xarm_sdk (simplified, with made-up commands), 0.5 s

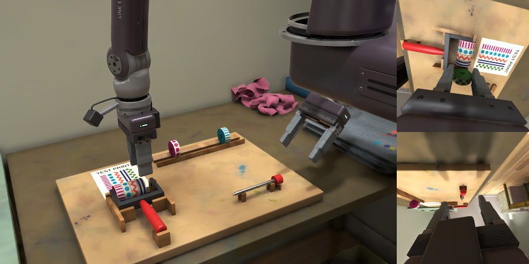R 291 2 103, -2 72 -70, -99 -12 -9, 72. L 414 330 110, 0 0 -100, 100 -5 0, 42. Base. Camera -295 588 529, 79 -44 -43, -51 -86 -4
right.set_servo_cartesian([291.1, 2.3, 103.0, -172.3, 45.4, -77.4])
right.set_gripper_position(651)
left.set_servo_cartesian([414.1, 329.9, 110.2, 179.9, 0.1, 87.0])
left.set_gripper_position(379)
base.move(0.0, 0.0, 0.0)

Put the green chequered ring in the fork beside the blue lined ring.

right.set_servo_cartesian([285.7, 13.4, 75.1, -177.4, 50.5, -91.2])
left.set_servo_cartesian([414.5, 329.8, 110.4, 180.0, 0.1, 87.0])
left.set_gripper_position(290)
base.move(-0.1, 0.1, 0.0)
